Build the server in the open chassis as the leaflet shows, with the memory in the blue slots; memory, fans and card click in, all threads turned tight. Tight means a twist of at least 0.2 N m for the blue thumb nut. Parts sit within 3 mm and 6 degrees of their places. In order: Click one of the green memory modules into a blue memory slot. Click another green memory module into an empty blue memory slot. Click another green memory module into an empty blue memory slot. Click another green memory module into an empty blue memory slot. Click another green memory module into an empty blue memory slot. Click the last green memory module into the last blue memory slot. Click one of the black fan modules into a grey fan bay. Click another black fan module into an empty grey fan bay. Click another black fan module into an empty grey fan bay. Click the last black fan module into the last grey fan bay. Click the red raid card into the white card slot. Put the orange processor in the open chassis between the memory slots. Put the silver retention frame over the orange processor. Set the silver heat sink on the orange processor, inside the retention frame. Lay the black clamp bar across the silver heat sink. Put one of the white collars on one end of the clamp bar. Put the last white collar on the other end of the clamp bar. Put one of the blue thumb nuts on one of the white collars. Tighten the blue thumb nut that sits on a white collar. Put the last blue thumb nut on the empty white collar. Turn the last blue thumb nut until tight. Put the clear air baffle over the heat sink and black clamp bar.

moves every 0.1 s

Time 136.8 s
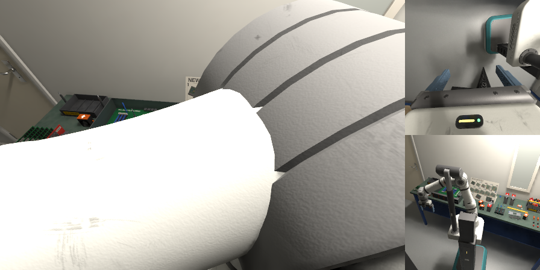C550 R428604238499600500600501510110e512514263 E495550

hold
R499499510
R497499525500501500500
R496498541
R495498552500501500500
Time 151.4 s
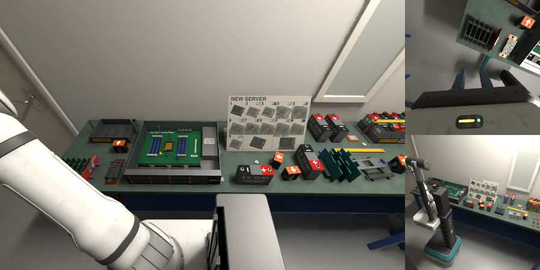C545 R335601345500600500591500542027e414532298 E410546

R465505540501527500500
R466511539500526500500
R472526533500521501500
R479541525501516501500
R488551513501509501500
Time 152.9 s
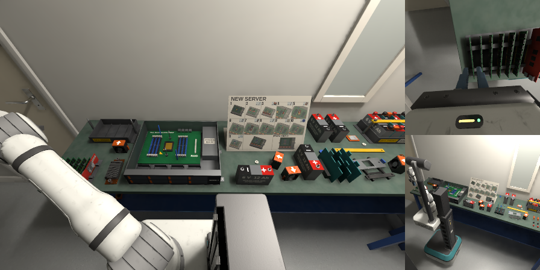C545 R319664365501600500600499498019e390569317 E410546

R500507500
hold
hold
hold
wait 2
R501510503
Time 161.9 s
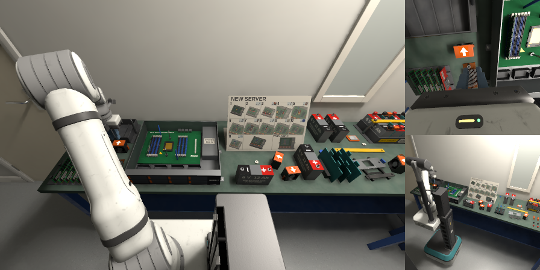C545 R391648391500600500600500499018e432537325 E410546

R443500478
R443500478
R444500478
R444501477
R444500477
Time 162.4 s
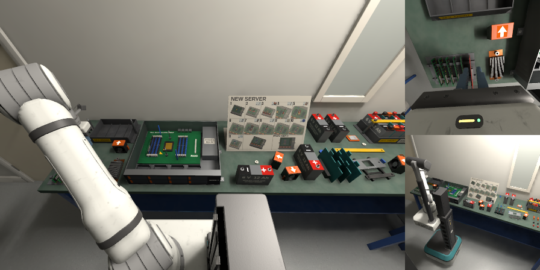C545 R363648379500600500600500499018e418542321 E410546

R444500477
R444500478
R444503478
R445508479
R452522481
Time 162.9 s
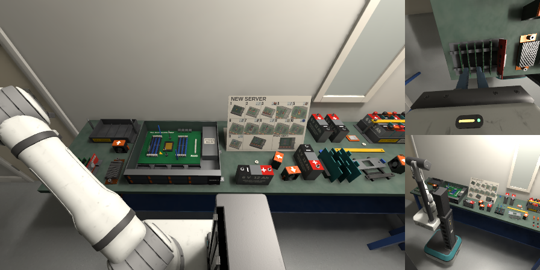C545 R334650369500600500600500499018e403552317 E410546

R462534485
R477539491
R490534496
R498520499
R500507500
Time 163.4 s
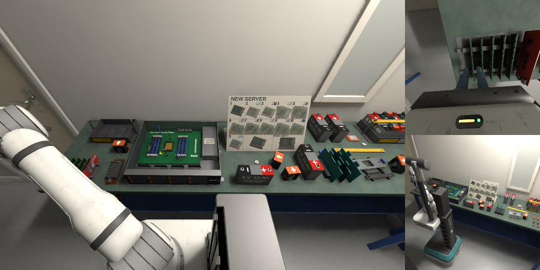C545 R326665365500600500600500499018e393564318 E410546

hold
hold
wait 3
R501512502
R501524504
R501530504
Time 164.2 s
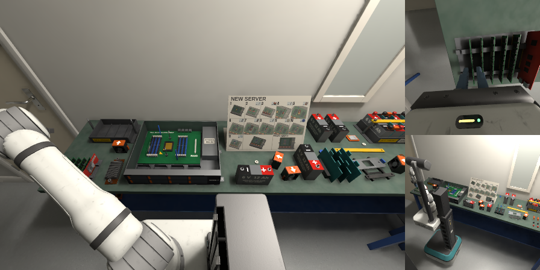C545 R326669366500600500600500499018e392567319 E410546

R500524502
R500514500
hold
hold
hold
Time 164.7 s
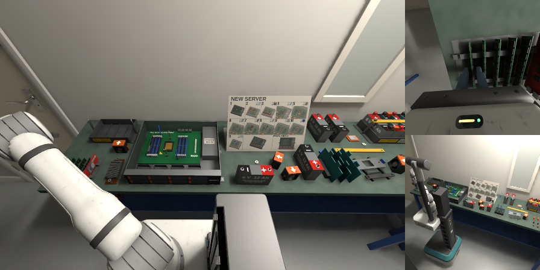C545 R326676366500600500600500499018e391570320 E410546

hold
R500500500500500500482
hold
hold
hold
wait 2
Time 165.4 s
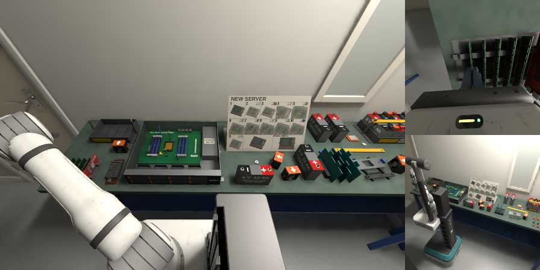C545 R326676366500600500600500499003e391570320 E410546

hold
hold
R500485500
R500469500
R501453500
R504447501
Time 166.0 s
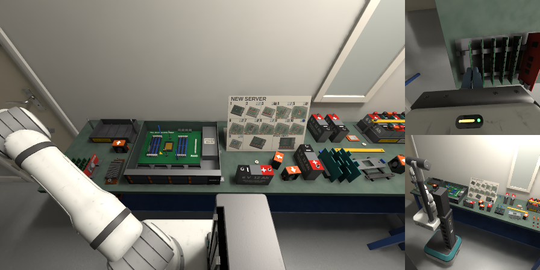C545 R326666366500600500600500499003e393565319 E410546

R512446505
R523450509
R537463514
R546477517
R552490519
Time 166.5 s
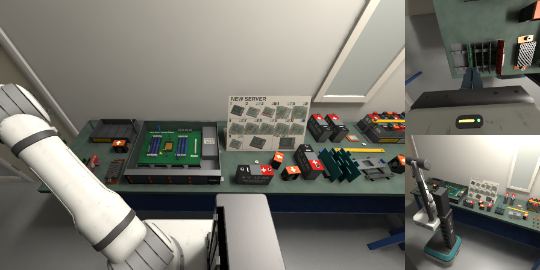C545 R340644371499600500600501499003e405549317 E410546

R554496520
R555499520
R555500520
R555500520
R555500520
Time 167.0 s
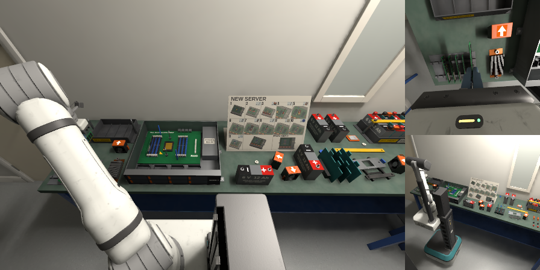C545 R367644381499600500600501499003e420540320 E410546

R555499520
R555499520
R554499520
R554500520
R554500520
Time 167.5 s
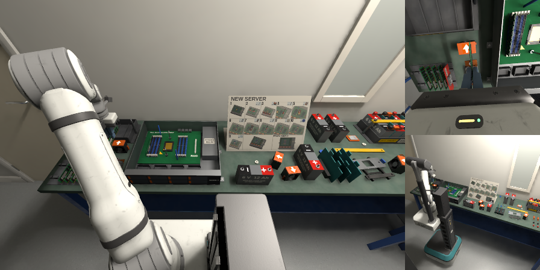C545 R395644391500600500600500499003e434535323 E410546

R555500520
R555501520
R554504520
R550514518
R545525516
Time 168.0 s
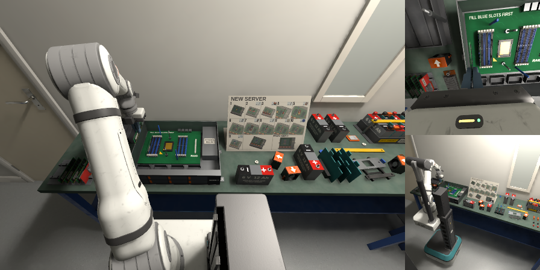C545 R423646401500600500600500499003e446535328 E410546

R532539512
R520547508
R508545503
R503535500
R500519499
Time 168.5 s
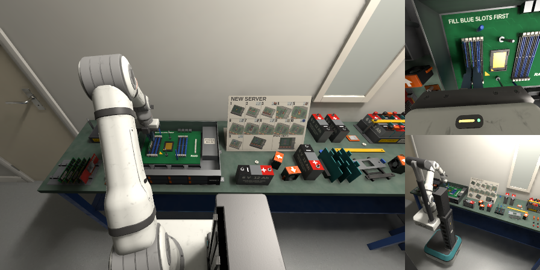C545 R432666405500600500600500499003e448544339 E410546

hold
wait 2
R500500500
hold
hold
R500505500
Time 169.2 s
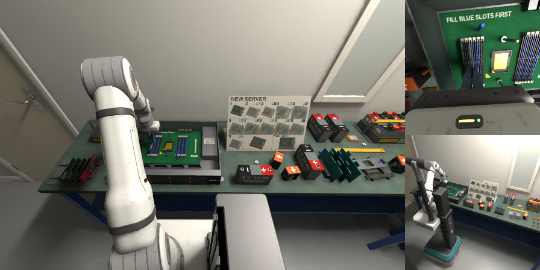C545 R432668404500600500600500499003e448545340 E410546

R500511501
R500517501
R500519500
R500520500
R500524500
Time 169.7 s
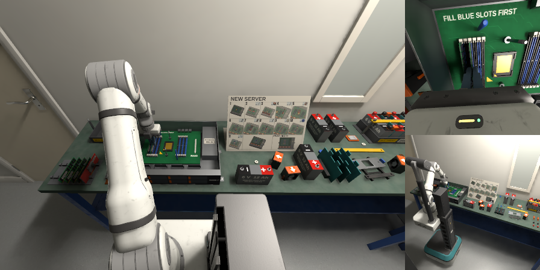C545 R432674406500600501600500499003e447548343 E410546

R500524500
R500519500
R500509500
R500500500
R500498500
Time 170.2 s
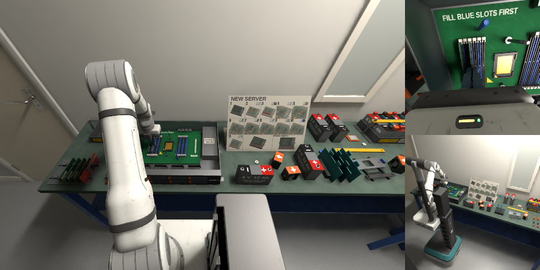C545 R433674405500600501600500499003e447548342 E410546

R500497500
hold
hold
R500497500499500500510
R500497500499500500507
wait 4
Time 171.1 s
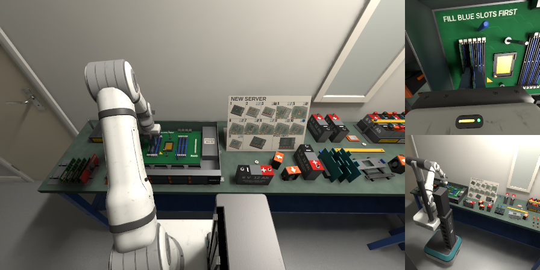C545 R432673405500600501600500499010e447548342 E410546

R500501499
hold
hold
hold
R500485500
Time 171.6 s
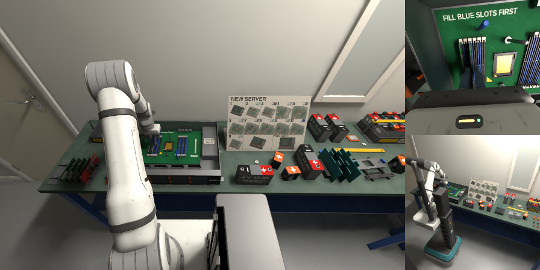C545 R432673405500600500600500499010e447548342 E410546

R499469500
R494453498
R486449494
R472454489
R460466484500500500508
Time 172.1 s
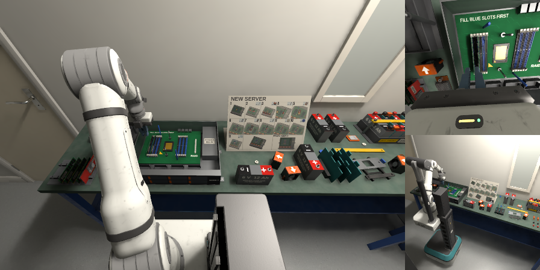C545 R424651402500600500600500499010e447538332 E410546

R451481480
R446493478
R445499477
R444500477
R445500477
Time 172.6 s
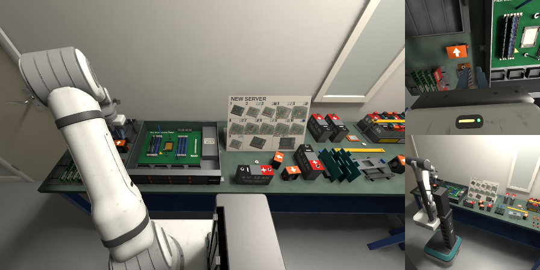C545 R397648390500600500600500499018e435536324 E410546

R445500478
R444500478
R444500477
R444500477
R445500478
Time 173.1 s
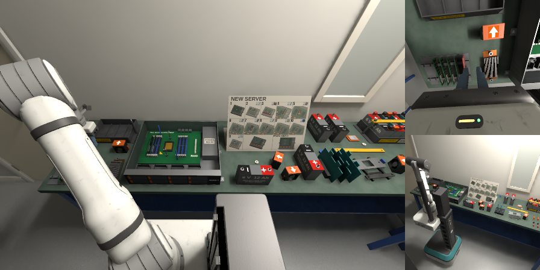C545 R369648379500600500600500499018e421540320 E410546

R445501478
R445501478500500500500
R445503477
R447508478
R454522481
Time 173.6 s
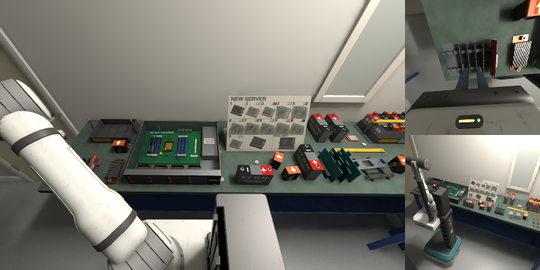C545 R341650368501600500600499499018e406548316 E410546

R463534485
R478539491
R490534496
R498520499
hold
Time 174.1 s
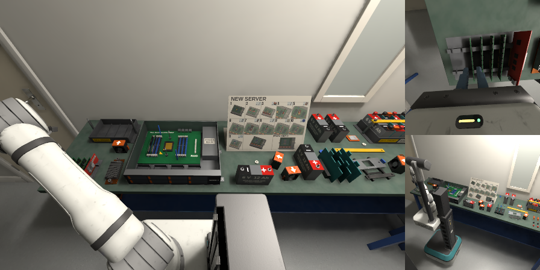C545 R333665365501600500600499499018e397559317 E410546

hold
hold
hold
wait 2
R500512503
R501524505
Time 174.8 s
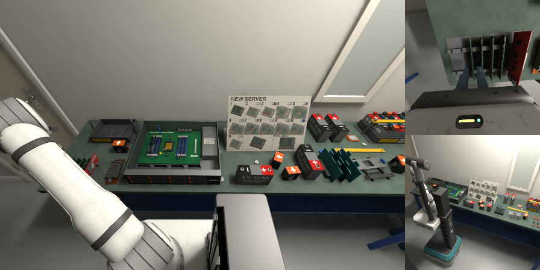C545 R333666365500600500600500499018e396560318 E410546

R501530504
R500525501
R500514499
hold
hold
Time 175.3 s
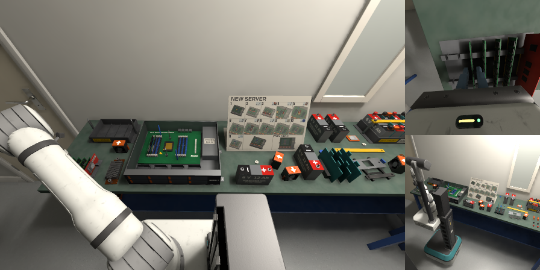C545 R333676366500600500600500499018e394566320 E410546

hold
hold
R500500500500500500482
hold
hold
hold
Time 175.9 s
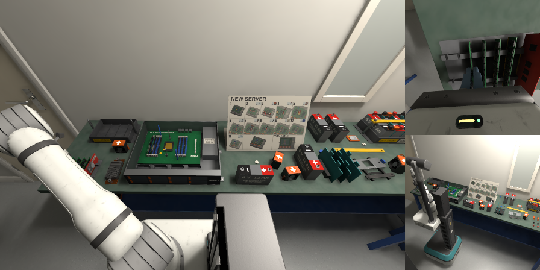C545 R333676366500600500600500499004e394565320 E410546

hold
hold
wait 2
R500486500
R500470500
R501453501
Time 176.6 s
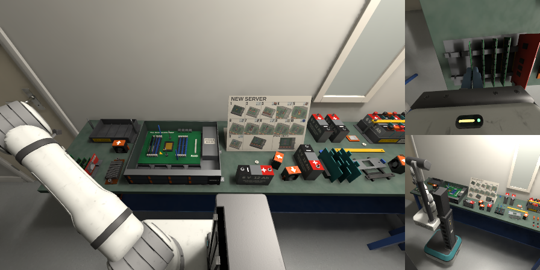C545 R333669366500600500600500499003e396562319 E410546

R504448501
R511446505
R521451508
R535462513
R545476517
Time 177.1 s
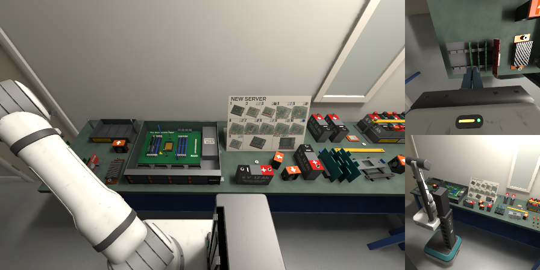C545 R344645370500600500600500499003e406548316 E410546

R551488520
R553496520
R554499520
R554500520
R554500520
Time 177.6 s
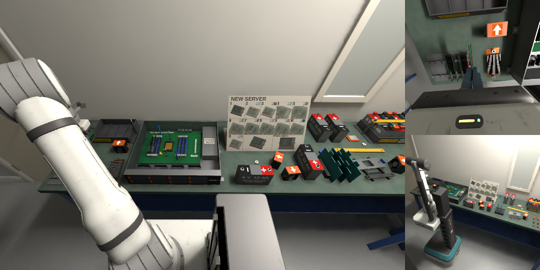C545 R371644380500600500600500499003e421539318 E410546

R554500520
R554499520
R554500520
R554500520
R554500520
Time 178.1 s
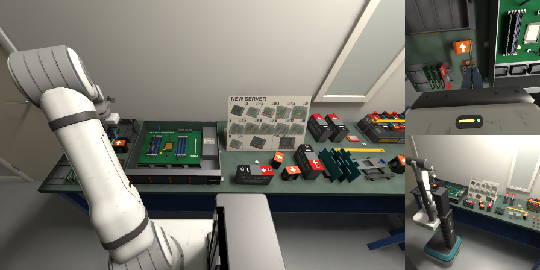C545 R398644390500600500600500499003e434535322 E410546

R554499520
R553499520
R553501520
R553505520500500500500
R550515519
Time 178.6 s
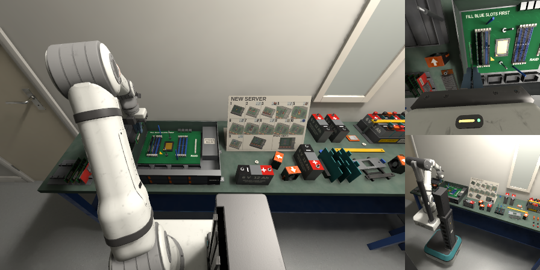C545 R425645400500600500600500499003e446534326 E410546

R544526516
R531539512
R519546507
R508544503
R502535501
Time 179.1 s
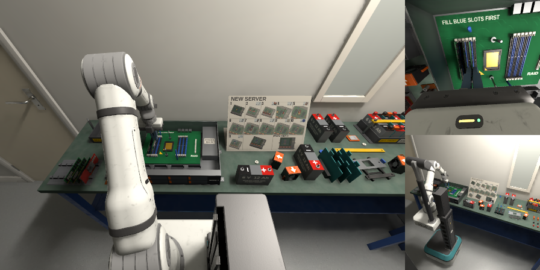C545 R437665404500600500600500500003e451542337 E410546

R500519499
R500507499
hold
hold
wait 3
R499505500
